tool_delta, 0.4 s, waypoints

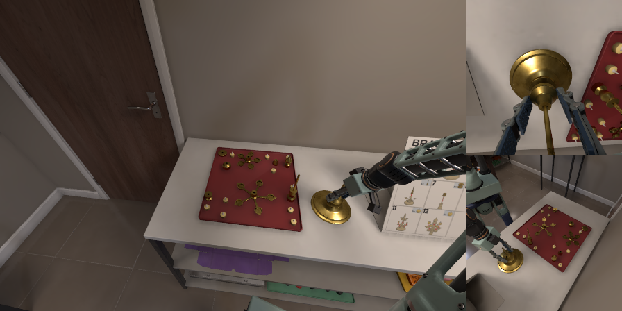R 402 644 434, -8 94 33, -97 0 -23, 53. Camera 727, 0 70 71, 100 0 0

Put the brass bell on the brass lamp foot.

R506501516500500500514
